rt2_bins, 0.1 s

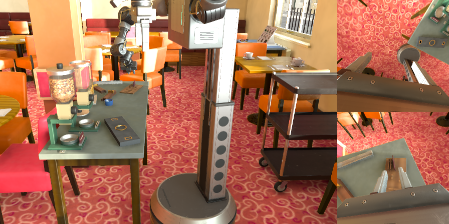R 280 -638 138, -26 -68 -69, -95 32 4, 30. L 406 489 516, 0 0 -100, 0 -100 0, 110. Base. Camera 584 1456 668, -25 -89 -37, -96 27 1

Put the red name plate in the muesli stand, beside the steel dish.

0 126 121 120 127 128 127 185 128 128 128 128 128 128 0 128 128 128
